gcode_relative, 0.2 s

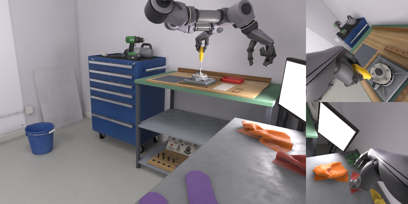R 380 -400 1120, 0 0 -100, 98 -18 0, 41, tips 15 19 124, 23 75 126, 5 75 125, -11 40 66, -27 38 59. L 411 381 1105, -5 -3 -100, 50 -87 0, 20, tips 15 -28 124, 22 -64 125, 5 -62 125, -12 -43 56, -28 -40 50. Base. Camera -207 -1330 1243, 15 95 -29, 99 -15 1

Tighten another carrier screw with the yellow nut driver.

T1 G91 G1 X0.0 Y0.0 Z0.0 A0.0 B0.0 C0.0 S41.7
T2 G91 G1 X0.0 Y0.0 Z-1.3 A0.0 B0.0 C0.0 S4.9
